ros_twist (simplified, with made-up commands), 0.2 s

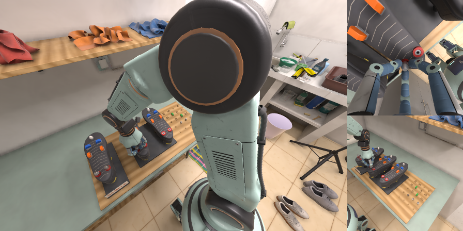R 354 152 178, 0 0 -100, -97 -24 0, 17, tips 0 -17 147, 15 9 147, -14 8 147. Base. Camera 35 163 714, 53 -40 -75, -60 -80 0

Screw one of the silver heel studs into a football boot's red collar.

twist: {linear: {x: 0.000, y: 0.000, z: 0.000}, angular: {x: 0.00, y: 0.00, z: 0.00}}
gripper: {position: 0.001}
thumb: {thumb_x: 0.000, thumb_y: 0.002, thumb_z: -0.005}
index: {index_x: -0.011, index_y: -0.008, index_z: -0.004}
middle: {middle_x: 0.003, middle_y: -0.002, middle_z: -0.005}
cmd_vel: {linear: {x: 0.000, y: 0.000}, angular: {z: 0.00}}
